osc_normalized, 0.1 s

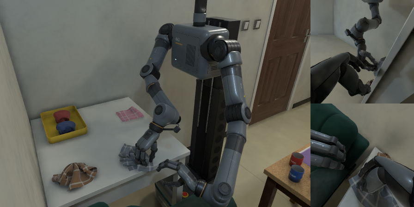R 503 264 814, 2 6 -100, 99 13 2, 15, tips 17 31 124, 25 63 125, 6 63 125, -13 57 121. L 482 365 806, 65 -65 -40, 1 53 -84, 52, tips 17 -12 124, 27 -81 125, 6 -81 125, -16 -81 121. Base. Camera 861 925 1477, -46 -76 -46, -86 51 0

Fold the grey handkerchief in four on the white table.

[0.004, -0.014, 0.070, 0.078, 0.020, 0.015, 0.06, 0.002, -0.009, -0.002, 0.000, 0.006, 0.000, 0.000, 0.009, -0.001, -0.001, 0.017, 0.000, 0.000, 0.000, 0.000, 0.000, 0.000, 0.000, -0.09, 0.000, 0.000, 0.000, 0.000, 0.000, 0.000, 0.000, 0.000, 0.000, 0.000, 0.000, 0.000, 0.000, 0.000, 0.000]
